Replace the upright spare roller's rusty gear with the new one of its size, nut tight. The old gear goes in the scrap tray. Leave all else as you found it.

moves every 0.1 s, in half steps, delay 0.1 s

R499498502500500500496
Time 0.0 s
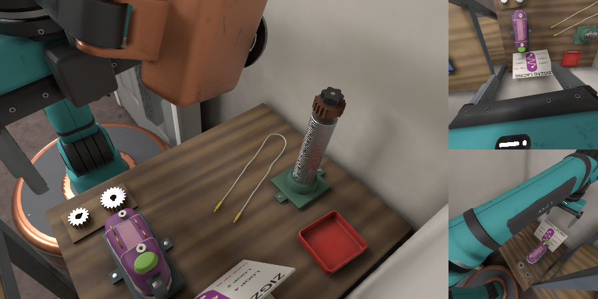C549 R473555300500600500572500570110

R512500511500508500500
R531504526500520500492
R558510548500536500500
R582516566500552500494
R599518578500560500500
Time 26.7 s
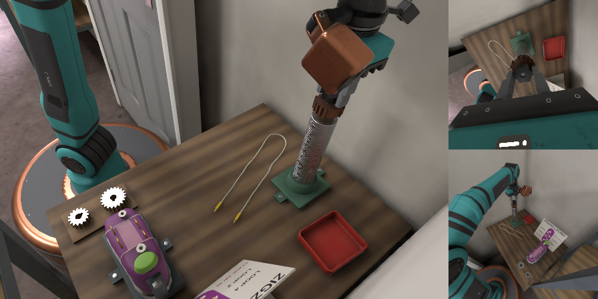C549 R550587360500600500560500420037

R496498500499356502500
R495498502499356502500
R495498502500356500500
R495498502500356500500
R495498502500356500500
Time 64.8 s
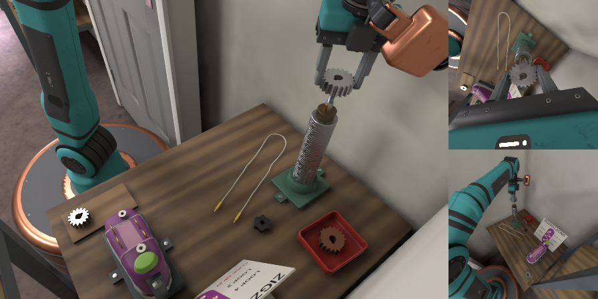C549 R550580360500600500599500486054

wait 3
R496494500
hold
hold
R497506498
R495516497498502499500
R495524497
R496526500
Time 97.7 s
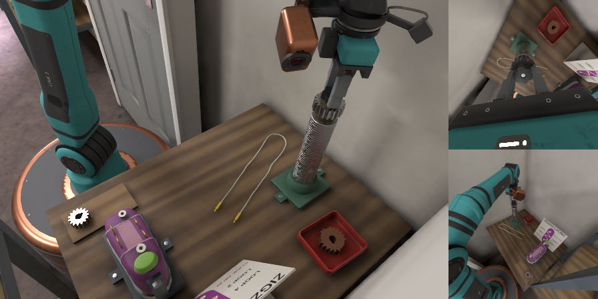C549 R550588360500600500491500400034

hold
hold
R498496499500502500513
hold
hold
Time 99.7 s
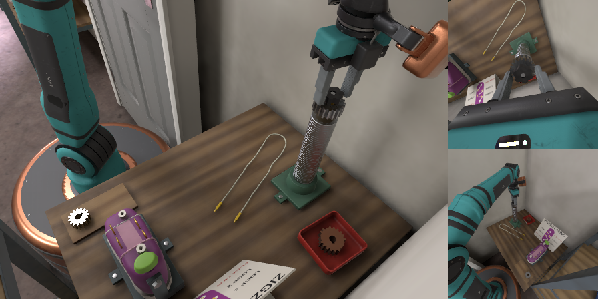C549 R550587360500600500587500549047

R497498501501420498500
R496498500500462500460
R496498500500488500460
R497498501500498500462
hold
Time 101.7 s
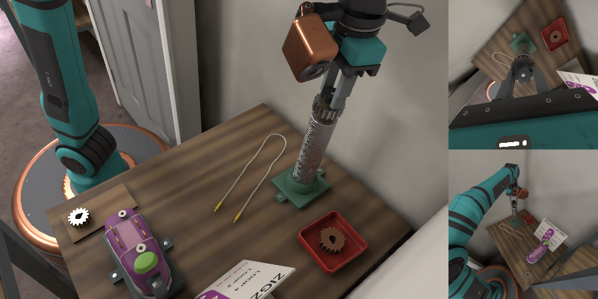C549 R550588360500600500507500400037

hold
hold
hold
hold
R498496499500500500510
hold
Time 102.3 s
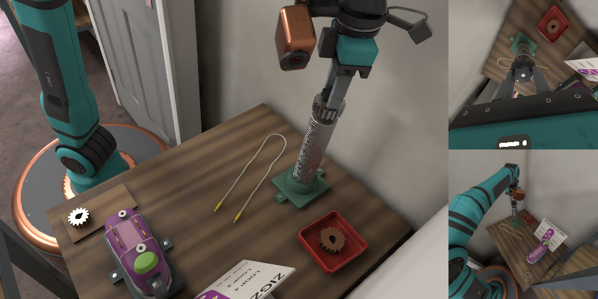C549 R550588360500600500489500401037

hold
hold
R497498501500482500500
R497498501500440500500
R498498499500396500500
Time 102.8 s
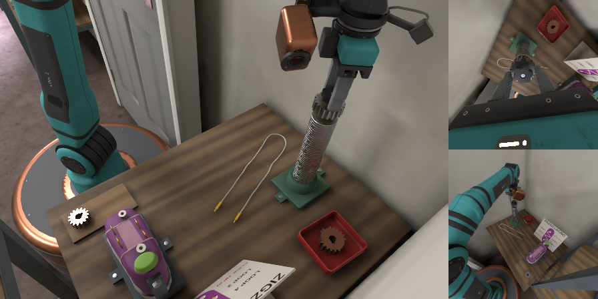C549 R550588360500600500491500400047

R498496499500368500500
R497496501500358500500
R497498501498358499500
R497498501499356497500
R496498500501356498500
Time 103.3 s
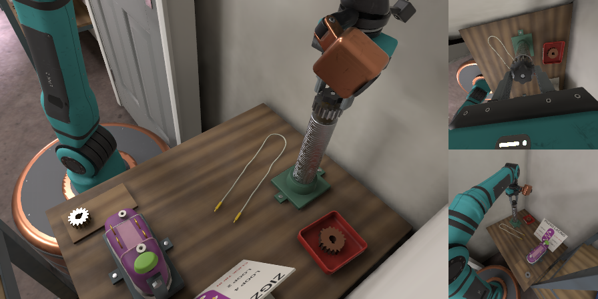C549 R550588360499600500570501429047

R496496500501356498500
R497496501500356500500
R497496501498356499500
R497498501500356500500
R496498500501358498500
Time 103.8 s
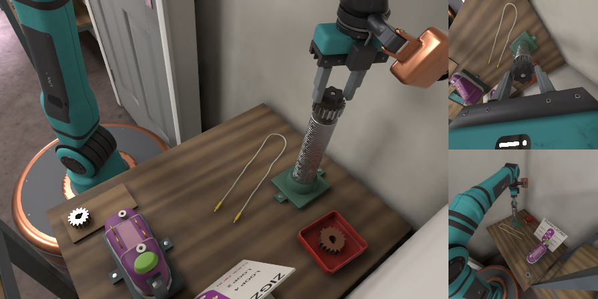C549 R550588360499600500597501525047

R497498498501390498500
R498496499501436498460
R498496499501474498460
R497498501500494500460
R497498501500500500490
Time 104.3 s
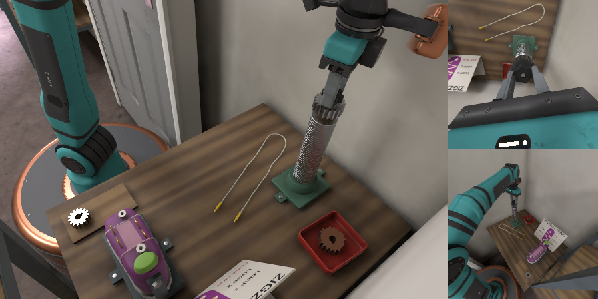C549 R550588360500600500558500581034

R497498501500502500490
R497498501500534500490
R497498501500578500500
R497498501500618500500
R497498501500636500500
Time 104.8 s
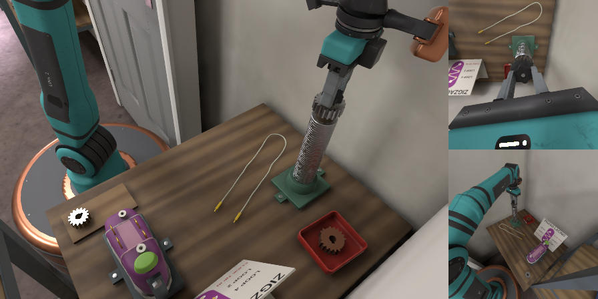C549 R550588360500600500571500571033

R497498501500642500500
R497498501500644500500
R497498501500644500500
R497498501500644500500
R500498500500644500500
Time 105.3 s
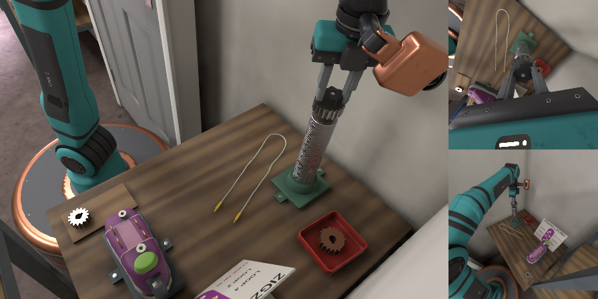C549 R550588360500600500598500478033

R500498500500644500500
R500498500500644500500
R500498500498644499500
R500498500498632499500
R500498500498592499500
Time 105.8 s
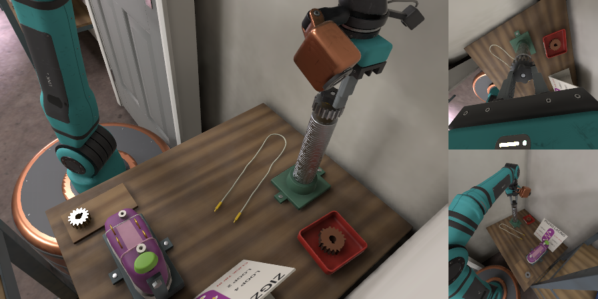C549 R550588360500600500530500405033

R500498500498548499500
hold
hold
hold
R498498499498500499514
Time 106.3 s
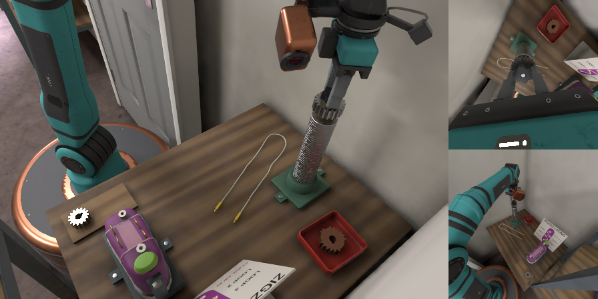C549 R550588360500600500489500401033

hold
hold
hold
hold
R498496499500470500500
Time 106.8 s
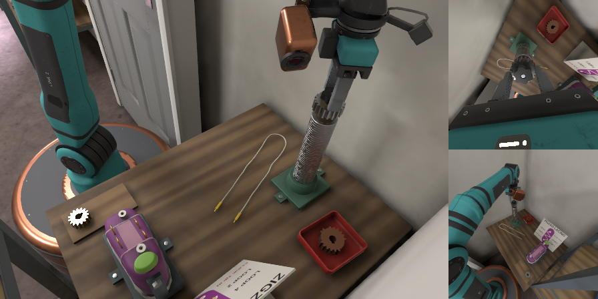C549 R550588360500600500489500401047

R498496499500426500500
R498496499500386500500
R497498501500364500500
R497498501500358500500
R497498501500356500500
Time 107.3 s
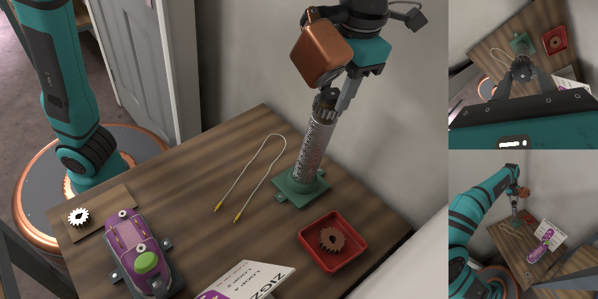C549 R550588360500600500541500409047

R497496501500356500500
R496496500500356500500
R496496500501356498500
R496498500501356498500
R497498501501356498500
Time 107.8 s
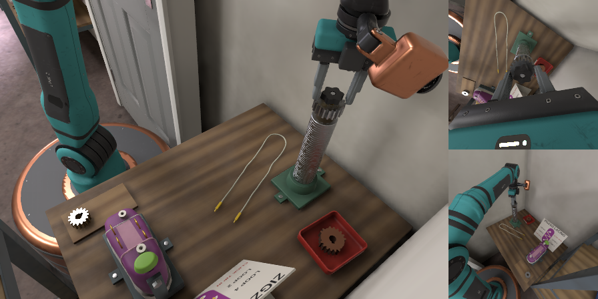C549 R550588360499600500599501490047

R497498501501356498500
R497496501501364498500
R498496499501402498500
R498496499501448498460
R498498499500482500460
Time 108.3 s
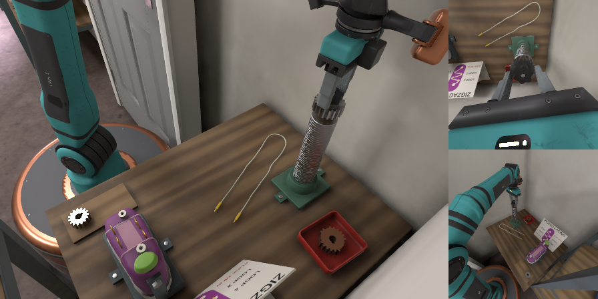C549 R550588360500600500564500577047

R497498501500496500460
R497498501500500500490
R497498501500508500490
R497498501500546500490
R497498501500592500500
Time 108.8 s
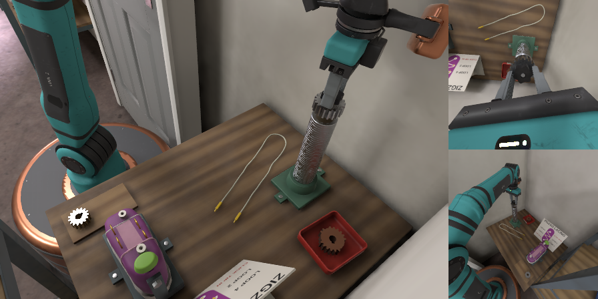C549 R550588360500600500558500581038

R497498501500626500500
R497498501500640500500
R497498501500642500500
R497498501500644500500
R497498501500644500500
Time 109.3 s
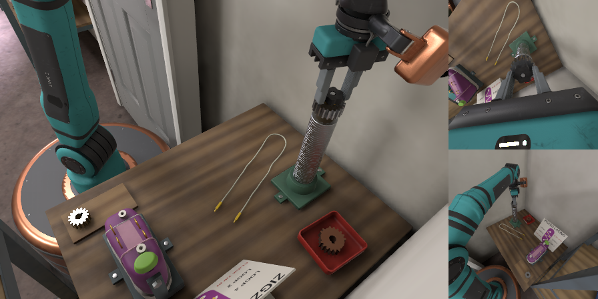C549 R550588360500600500599500514038

R497498501500644500500
R499498502500644500500
R499498502500644500500
R500498500500644500500
R500498500500644500500
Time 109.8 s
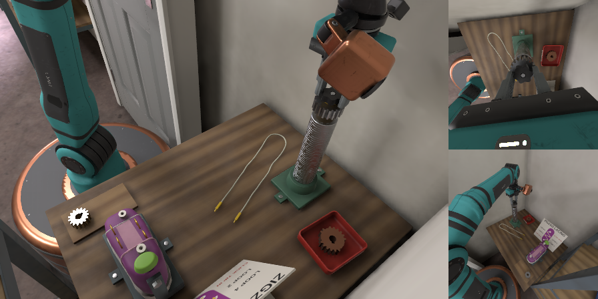C549 R550588360500600500562500421038

R500498500500624500500
R500498500500580500500
R500498500500538500500
hold
hold
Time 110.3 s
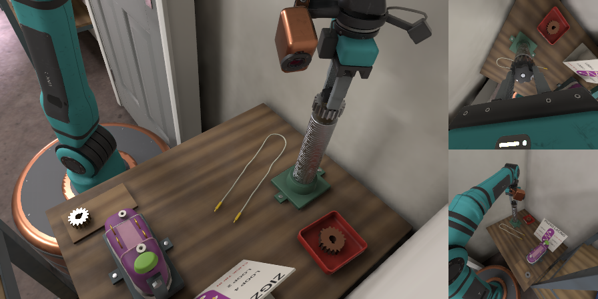C549 R550588360500600500491500400038

hold
R500498500500500500510
R500498500500500500509
hold
hold
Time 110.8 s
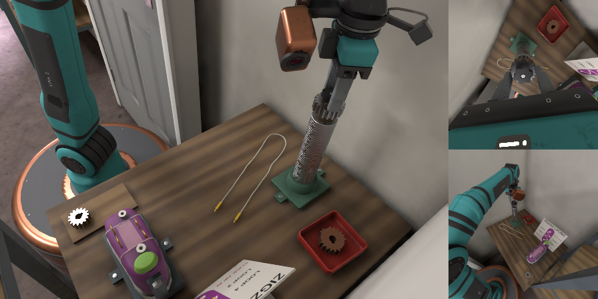C549 R550588360500600500489500401047

R496496500500494500500
R496496500500458500500
R498498499500412500500
R498498499500376500500
R497498501500362500500
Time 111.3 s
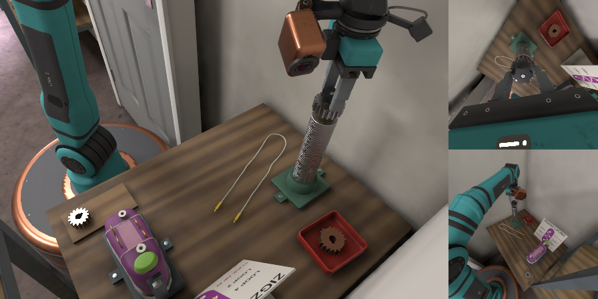C549 R550588360500600500509500400047

R497496501500358500500
R496496500499356497500
R497496501499356497500
R496498500501356498500
R497498501500356500500
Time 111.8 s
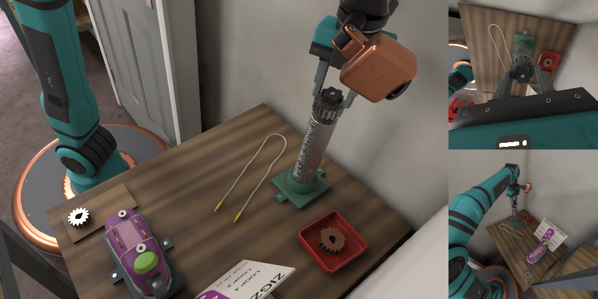C549 R550588360500600500590500456047

R498498499500356500500
R497496501501356498500
R496496500501358498500
R496496500501374498500
R497498501501416498500
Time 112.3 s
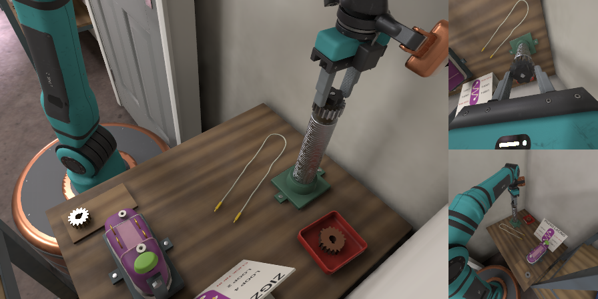C549 R550588360500600500583500555047

R498498499500460500460
R498498499500488500460
R498496499500498500464
hold
R497496501500518500500
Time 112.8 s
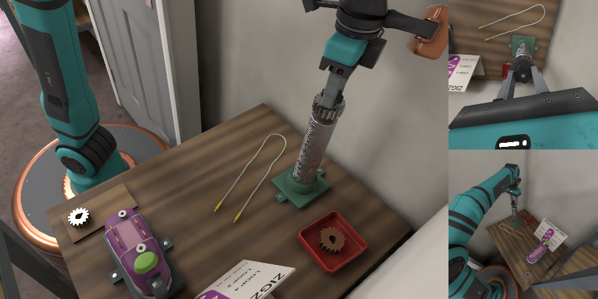C549 R550588360500600500558500582034

R497496501500558500500
R497498501500598500500
R497498501500624500500
R497498501500634500500
R498498499500636500500
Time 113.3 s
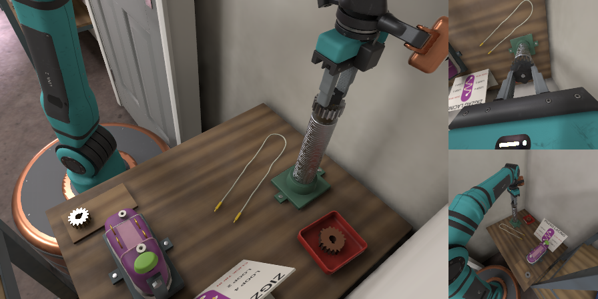C549 R550588360500600500587500548034

R498498499500638500500
R498498499500638500500
R498498499500630500500
R498498499500612500500
R498498499500592500500
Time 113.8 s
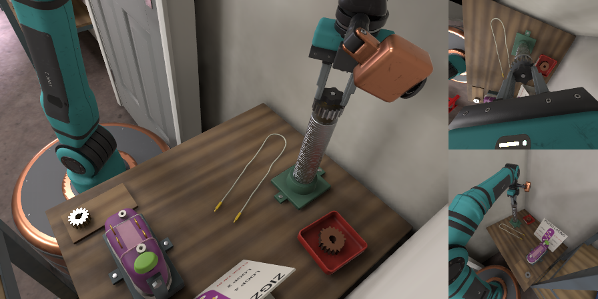C549 R550588360500600500589500454034

R498498499500582500500
R498498499500578500500
R498498499500578500500
R500498500500580500500
R500498500500580500500
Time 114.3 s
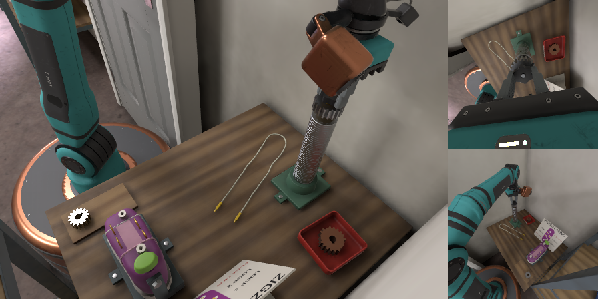C549 R550588360500600500547500412034

R500498500500572500500
R498498499500550500500
hold
hold
hold
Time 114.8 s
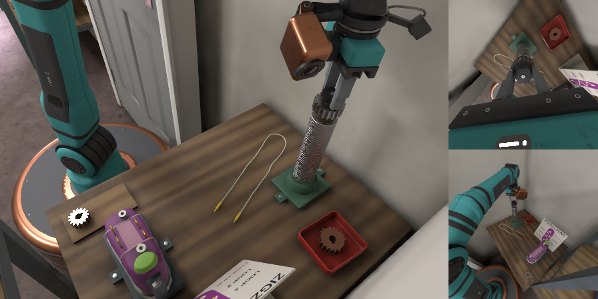C549 R550588360500600500508500400037

hold
R496498500500504500515
hold
hold
R497496501
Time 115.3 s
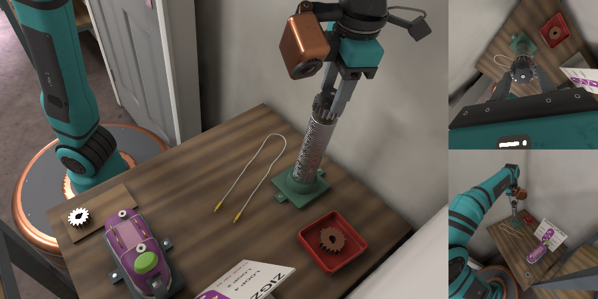C549 R550588360500600500506500400052

hold
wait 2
R498476499
R496456500500500500503
R482436504
R464430512500500500507
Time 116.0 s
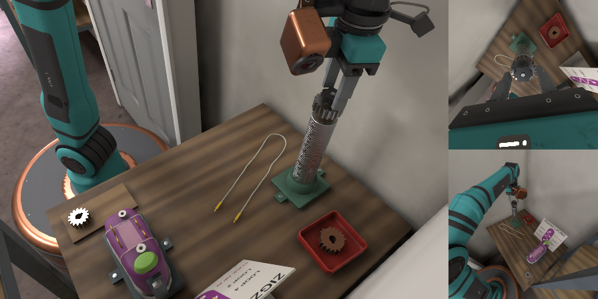C549 R550585360500600500505500400054

R437432522
R415440530500500500506
R396446534
R393452537500500500503
R405458532
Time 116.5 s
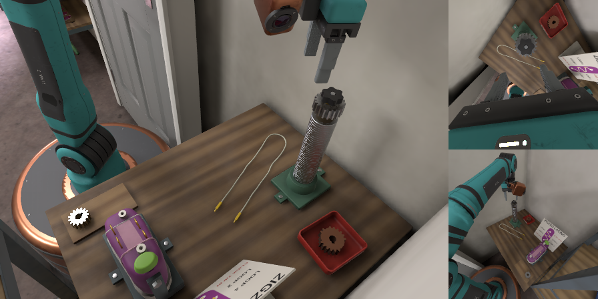C549 R538573364500600500505500400067

R426470525
R456482514
R478490506
hold
hold
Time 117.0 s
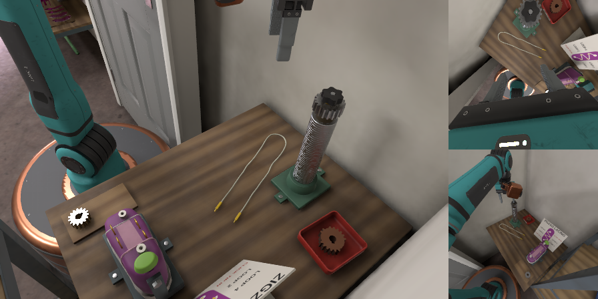C549 R524567368500600500505500400070

hold
hold
hold
R497498501
hold
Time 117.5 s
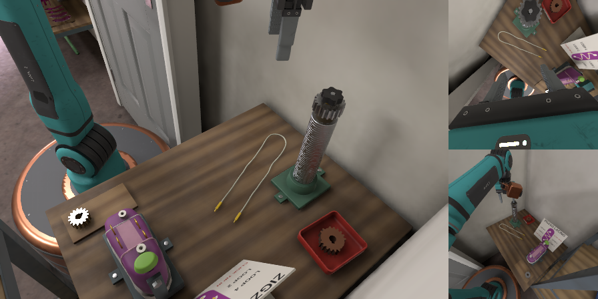C549 R524567368500600500505500400070

hold
hold
hold
hold
hold
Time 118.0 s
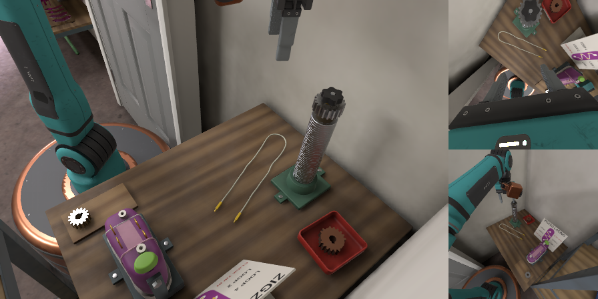C549 R524567368500600500505500400070

done
